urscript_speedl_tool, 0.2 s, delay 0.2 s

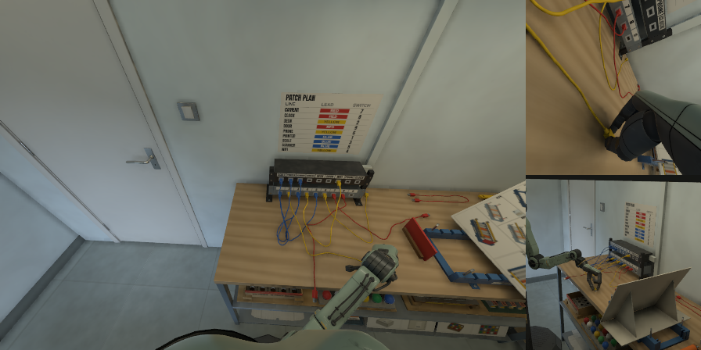R 489 763 297, 49 85 -21, 42 -1 91, 0, tips 19 45 148, 21 73 150, 8 53 84, -14 49 75. Base. Head -43 41. Camera 782, 0 66 75, 100 0 0

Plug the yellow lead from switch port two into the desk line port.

speedl(in_tool([-0.038, 0.025, -0.119, -0.10, 0.03, -0.16]), a=5)
rq_move(255)
set_thumb([-0.004, -0.028, 0.022])
set_index([-0.009, 0.027, 0.023])
set_middle([0.000, 0.000, -0.013])
set_ring([0.000, 0.003, -0.005])
set_base([0.000, 0.000, 0.00])
set_head([0.00, 0.00])
